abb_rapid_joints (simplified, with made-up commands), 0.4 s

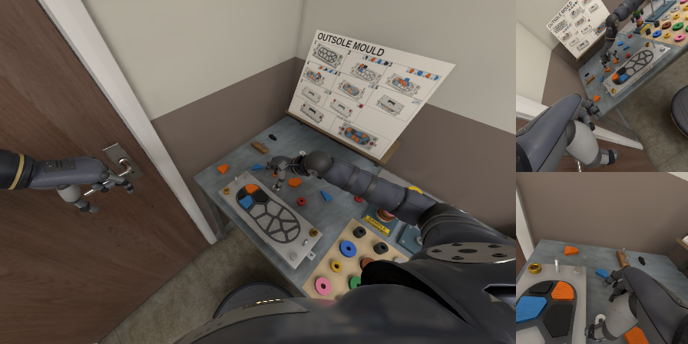R joints 24 51 -42 115 41 -54 50, 501 -168 73, -1 36 -93, 99 10 2, 49, tips 15 3 124, 15 91 126, 7 43 74, -10 40 66, -22 40 59. L joints 44 77 -32 124 103 -71 -23, 408 260 263, 0 0 -100, -44 90 0, 40, tips 15 -9 124, 15 -85 125, 6 -43 74, -10 -40 66, -22 -39 60. Torso joints 726. Base. Head -14 52. Camera 123 -19 630, 60 -15 -79, -25 -97 0
T_ROB_R: MoveAbsJ [24.0,50.8,-42.1,114.9,40.6,-53.6,50.3], v10, fine, tool0;
T_ROB_R: g_MoveTo 49.3;
T_ROB_R: Set_thumb [15.1,2.7,124.4];
T_ROB_R: Set_index [14.8,90.7,125.6];
T_ROB_R: Set_middle [6.5,43.4,74.5];
T_ROB_R: Set_ring [-10.2,40.5,65.9];
T_ROB_R: Set_little [-21.6,39.9,58.6];
T_ROB_L: MoveAbsJ [43.6,77.4,-32.3,124.2,102.9,-70.6,-23.0], v10, fine, tool0;
T_ROB_L: g_MoveTo 40.3;
T_ROB_L: Set_thumb [14.9,-8.7,124.4];
T_ROB_L: Set_index [14.6,-84.6,125.4];
T_ROB_L: Set_middle [6.1,-43.3,74.0];
T_ROB_L: Set_ring [-9.5,-40.2,66.0];
T_ROB_L: Set_little [-21.6,-39.0,59.8];
Set_torso [725.9];
Set_base [0.0,0.0,0.0];
Set_head [-14.2,52.1];

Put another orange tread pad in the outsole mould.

T_ROB_R: MoveAbsJ [12.2,45.8,-33.2,121.9,15.2,-67.1,81.5], v150, fine, tool0;
T_ROB_R: g_MoveTo 49.1;
T_ROB_R: Set_thumb [15.2,2.8,124.4];
T_ROB_R: Set_index [14.9,90.9,125.6];
T_ROB_R: Set_middle [6.6,43.5,73.8];
T_ROB_R: Set_ring [-10.2,40.2,65.2];
T_ROB_R: Set_little [-21.4,39.0,59.3];
T_ROB_L: g_MoveTo 40.7;
T_ROB_L: Set_thumb [14.8,-8.8,124.4];
T_ROB_L: Set_index [14.6,-84.8,125.4];
T_ROB_L: Set_middle [6.1,-43.9,73.5];
T_ROB_L: Set_ring [-9.5,-39.9,65.3];
T_ROB_L: Set_little [-21.5,-39.1,59.9];
Set_head [-14.1,52.0];
